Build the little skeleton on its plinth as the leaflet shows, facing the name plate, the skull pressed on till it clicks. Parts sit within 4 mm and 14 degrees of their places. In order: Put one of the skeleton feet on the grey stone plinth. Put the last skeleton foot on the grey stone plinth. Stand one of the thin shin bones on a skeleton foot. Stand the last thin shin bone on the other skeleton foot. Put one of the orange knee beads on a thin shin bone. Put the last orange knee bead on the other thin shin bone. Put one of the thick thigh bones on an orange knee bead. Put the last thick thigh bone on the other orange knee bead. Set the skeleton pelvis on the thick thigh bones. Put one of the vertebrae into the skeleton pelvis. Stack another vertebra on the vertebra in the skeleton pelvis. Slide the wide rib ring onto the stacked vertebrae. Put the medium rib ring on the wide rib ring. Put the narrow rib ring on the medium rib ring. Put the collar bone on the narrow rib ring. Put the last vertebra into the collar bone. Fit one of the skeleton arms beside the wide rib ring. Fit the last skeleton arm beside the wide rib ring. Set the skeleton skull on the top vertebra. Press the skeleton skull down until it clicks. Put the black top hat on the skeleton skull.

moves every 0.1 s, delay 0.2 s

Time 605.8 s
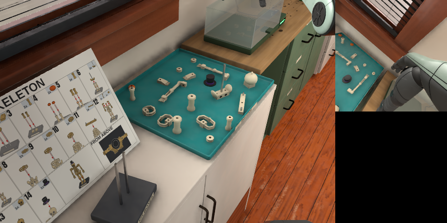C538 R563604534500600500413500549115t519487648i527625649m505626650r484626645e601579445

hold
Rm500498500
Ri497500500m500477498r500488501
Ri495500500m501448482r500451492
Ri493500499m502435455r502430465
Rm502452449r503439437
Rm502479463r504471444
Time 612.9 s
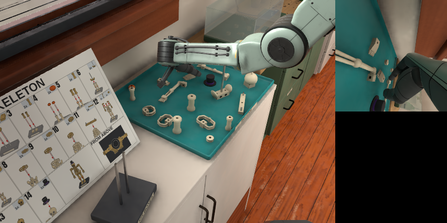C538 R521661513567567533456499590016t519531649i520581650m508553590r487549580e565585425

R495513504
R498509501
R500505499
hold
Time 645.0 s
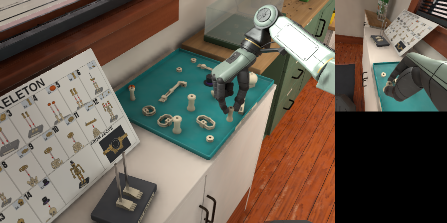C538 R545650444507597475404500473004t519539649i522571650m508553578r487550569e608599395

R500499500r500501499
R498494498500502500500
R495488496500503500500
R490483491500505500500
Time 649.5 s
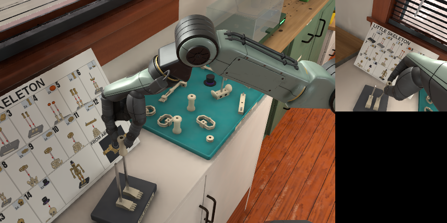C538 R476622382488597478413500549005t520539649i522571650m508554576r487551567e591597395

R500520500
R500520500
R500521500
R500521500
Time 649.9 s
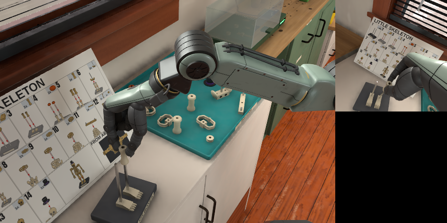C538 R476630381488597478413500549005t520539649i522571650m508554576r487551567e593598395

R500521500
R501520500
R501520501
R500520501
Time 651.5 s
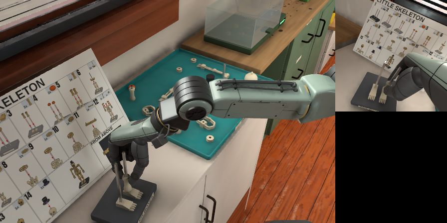C538 R476651382488597478413500549007t521537649i521573651m508554575r487551567e596598396

R502490503
R502487503t500495500i499505500m500500501r500500501
R502488503t499494500i499507500m500500502r500498506
R501493502t498496500m500499509
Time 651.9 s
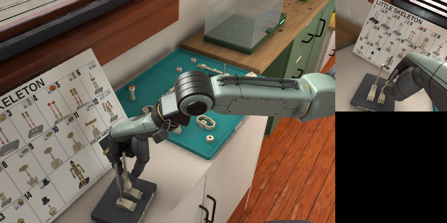C538 R476647382487597478413500549009t522536649i521574650m508554576r487551567e597598396

Rm500499506r500499506
Rt499500499m500499509r500499507
Rm500500506
R500499501m500500506r500499504
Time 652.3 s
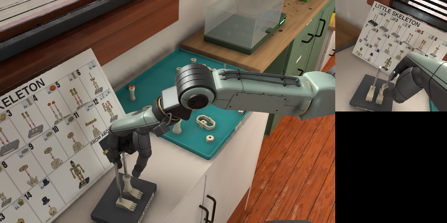C538 R476645383488597478413500549016t520532649i520581650m508553583r487549575e597598396

R501494504501501499500t500499500r500500502
R501488509501502499500
R501483519500503500500
R501480529501505499500
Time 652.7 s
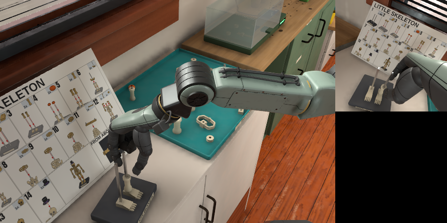C538 R477643385488597479414500551016t520531649i520581650m508552589r487548580e597598396

R501480538501507499500
R501481545501507499500
R500484550501507498500
R500486552502508498500
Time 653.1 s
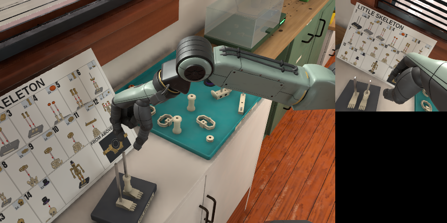C538 R477634401487597481419501558016t520531649i520581650m508552589r487549580e596598397

R500491552502508499500
R500496553502508499500
R499500553502508499500
R499503553502507499500
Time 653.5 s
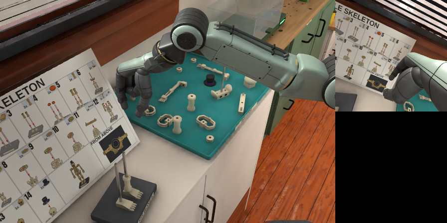C538 R477630425487598484426501568016t520531649i520581650m508552589r487549580e591597400

R499508552502507499500
R499512552502508498500
R498515550502508499500
R498519549502508499500
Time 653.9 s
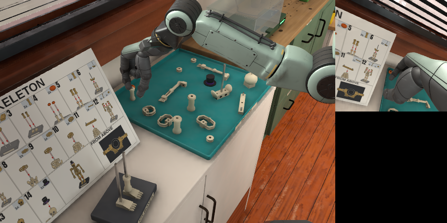C538 R476633448488598487434502575016t520531649i520581650m508552589r487549580e585596405

R498522547502508499500
R498524544503507499500
R498524537503506499500
R498521528502506500500
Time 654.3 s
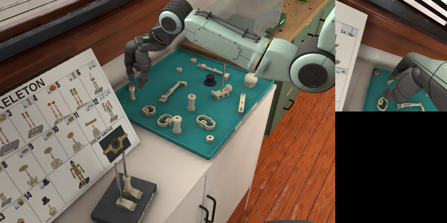C538 R475642469488599490443501582016t520531649i520581650m508552589r487549580e579594412

R498517518501505500500
R498513508
R498506503501501500500
hold
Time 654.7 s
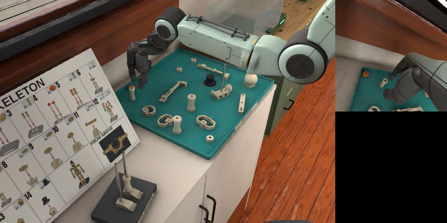C538 R475650478488599492449501586016t520531649i520581650m508552589r487549580e575592416

hold
hold
R495503504
R489507507
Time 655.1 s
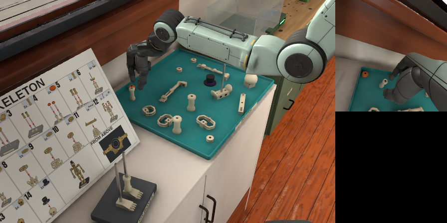C538 R474650479488599492449501586016t520531649i520581650m508552589r487549580e575592416

R489513507501500500500
R491516506
R496515503
R499510501
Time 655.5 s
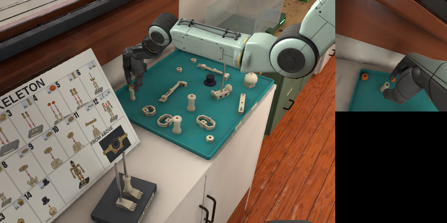C538 R470656482489599493449500586016t520531649i520581650m508552589r487549580e570589419

R501506499
hold
hold
hold
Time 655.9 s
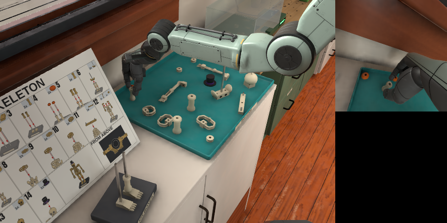C538 R470659482488599493449500586016t520531649i520581650m508552589r487549580e569589419

Rt500504500i500496500
Rt499505500i500494500
Ri500494500
Rt500504500i501494500
Rt500504500i501494500
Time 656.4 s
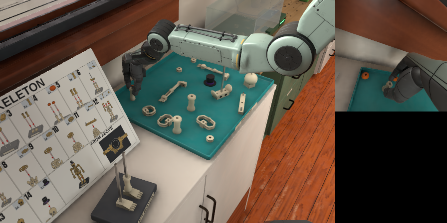C538 R470659482488599493449500586010t519535649i521576650m508552589r487549580e569589419

Rt500504500i501494500
Rt500501500i500498500
Rt501504499i501495498r500500499
Rt501508498i501492497m500500496r500500496
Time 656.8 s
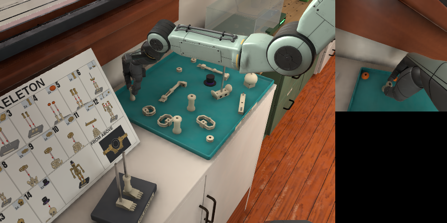C538 R470659482488599493449500586006t519537649i521572651m508553589r487549580e569589419

Rt501511497i501490497
R500497500r500500496
R500493500t501511497i502489497m500500496r500500497
R500488500r500500497
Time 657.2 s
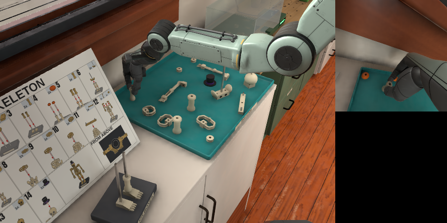C538 R470658482488599493449500586004t519538649i521571650m508553585r487549576e569589419

R500483500m500500496r500500497
R500483500m500500496r500501497
R500487500
R500493500m500500496r500501497
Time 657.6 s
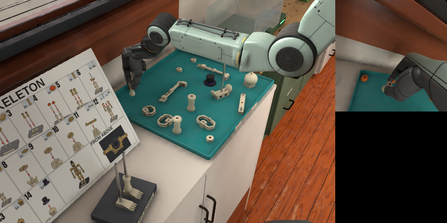C538 R470652482488599493449500586004t519538649i522571650m508553581r487549572e570589418

R500497501
Rm500501497r500501497
hold
hold
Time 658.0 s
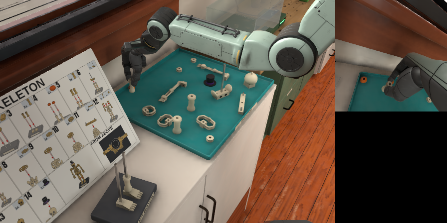C538 R470650482488599493449500586004t519538649i522571650m508553577r487550569e570589418

R500493497500498500500
R499486493500495500500
R499479485500491500500
R500474477500488500500
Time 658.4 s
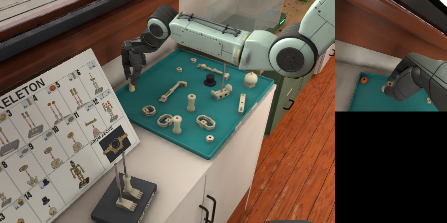C538 R470647480488599493446500584005t519538649i522571650m508554576r487551568e571590418

R500470469499485500500
R499468462499483500500
R499468459500482500500
R499470457499482500500
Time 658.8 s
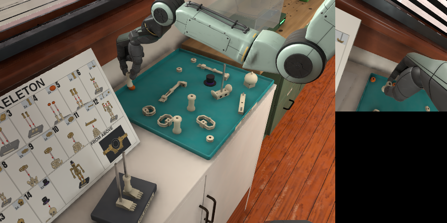C538 R470634467490599491429499571005t519538649i522571650m508554576r487551568e575592414

R499472454499482500500
R499474453499482500500
R499476452499482499500
R499479452499482499500
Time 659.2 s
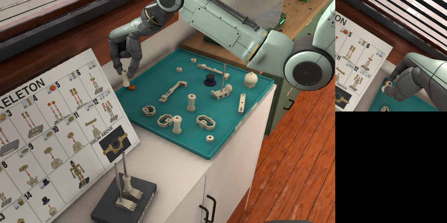C538 R470621448492599489413498549005t519538649i522571650m508554576r487551568e577593410

R498482450499481500500
R498485449499481500500
R499488448499482499500
R499491447499482499500
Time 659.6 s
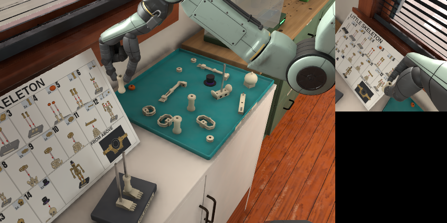C538 R469613426496599488403499523005t519538649i522571650m508554576r487551568e576594407

R499494446499482500500
R499498446499482500500
R499502448499482500500
R498505450499483500500
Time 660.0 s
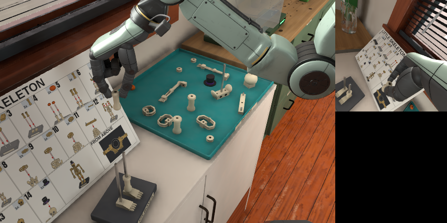C538 R469610402500599487400499496005t519538649i522571650m508554576r487551568e575593403

R499508456499485500500
R499510465499487500500
R499511477499491500500
R500509487499495500500
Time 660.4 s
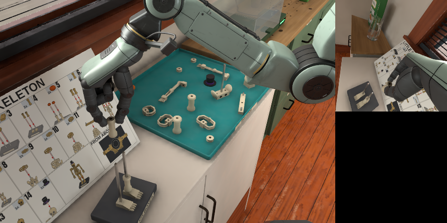C538 R469613383503599488404499473005t519538649i522571650m508554576r487551568e573593399

R500505494
R500501499499499500500
hold
hold
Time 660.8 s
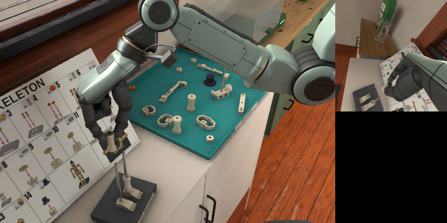C538 R469616379503599487405499468005t519538649i522571650m508554576r487551568e573593398

R502501494
R504501488
R505502486
R505503487500500501500
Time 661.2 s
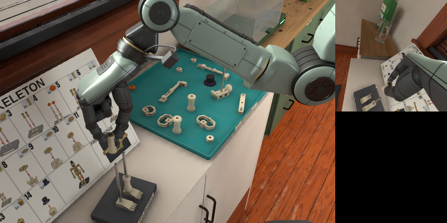C538 R470616377504599487405499468005t519538649i522571650m508554576r487551568e574593398

R503504491
R502503496
R501503498
R500504499
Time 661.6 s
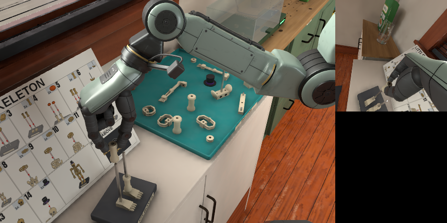C538 R472617373503599487405498468005t519538649i522571650m508554576r487551568e577594396

R500505500
R500504500
R500504500
R500504500
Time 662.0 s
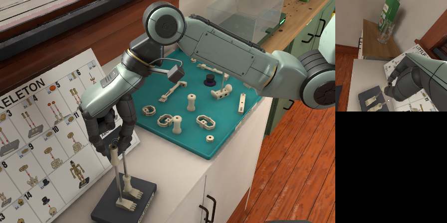C538 R472619373503599487405498468005t519538649i522571650m508554576r487551568e577594396

hold
hold
Rt502511497r499501500
hold
R500501500
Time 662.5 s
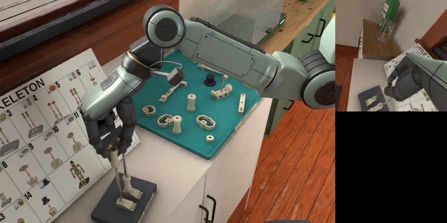C538 R472620373503599487405498468005t519538649i522571650m508554576r487551568e578594396

R500504500
R500509500
R500514500
R501518500
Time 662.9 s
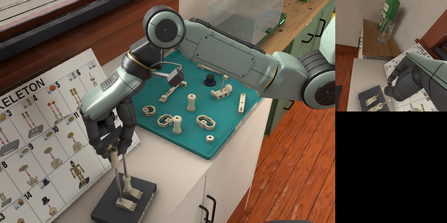C538 R471622373503599487405498468005t520539649i522571651m508554576r486552568e578595396

R501520500
R500521500
R500521501
R500520501
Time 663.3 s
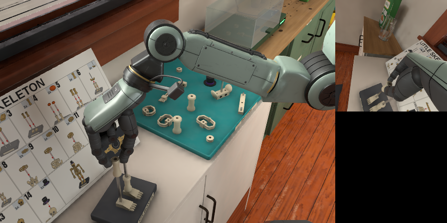C538 R472630373503599487405498468005t520539649i522571651m508554576r486552568e581595396

R500520500
R500521500
R500521500
R500520500
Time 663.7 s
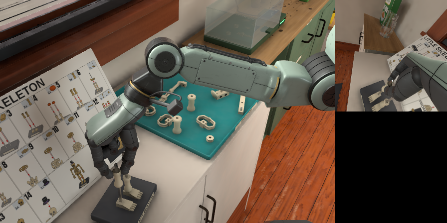C538 R472639373503599487405499468005t520539649i522571651m508554576r486552568e582596397

R500519500
R500518500
R500513500
R500507500
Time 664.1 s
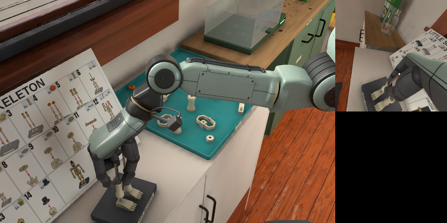C538 R472648373503599487405499468005t520539649i522571651m508554576r486552568e583596397

R500503500
hold
hold
Rt501508498i501492497
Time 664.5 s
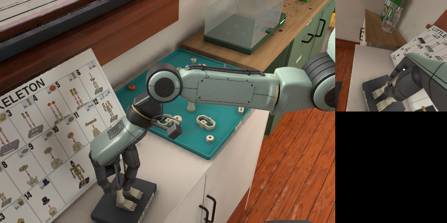C538 R471651373503599487405498468005t520539649i522571651m508554576r486552568e583596397

R500499500t500503499i500497499
R500498500t500499500i500501500
R500498500
R500495500t500499500i500501500
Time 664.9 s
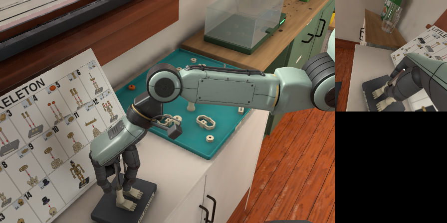C538 R472651373503599487405498468006t520538649i521571650m508554576r486552568e583596397

R500490500i500501500
R500483500t500497500i499503500
R501477500t500493500i499508500m500499503r500499503
R500473500t500494500m500497505r500499506
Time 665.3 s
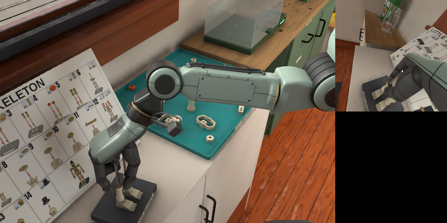C538 R472648373503599487405498468008t520536649i522573651m508554576r486552568e583596397

R500473500t500497500m500499509r501499506
R500479500t500501500m500500505r501499507
R500487500m500500503r501499506
R500493500m500500503r500498505
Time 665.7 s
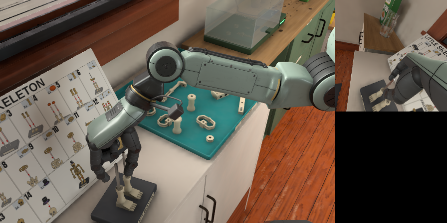C538 R472636373502599487405498468017t520531649i521581651m508552583r486550573e582596397

hold
hold
Rm500500503
R500500500500501500500t500499500
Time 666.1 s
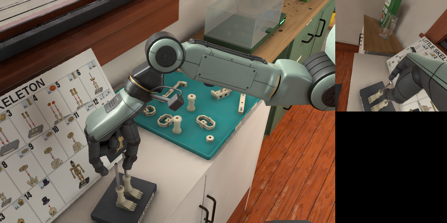C538 R472634373503599487405498468015t520532649i521581651m508552586r487548579e581595397

R501497502500503500500t500497500i499502499
R502493506500505501500m499501501
R505493513499508501500
R508494520498512502500
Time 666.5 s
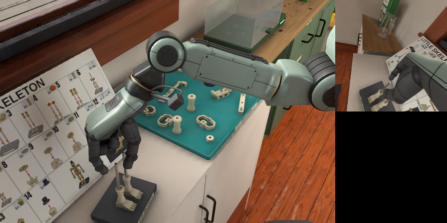C538 R472632374502599486404498472018t520530649i520582650m508552589r487548579e583596397

R510497527498515502500
R511500531498517502500
R511503532498518503500
R511504532498518503500
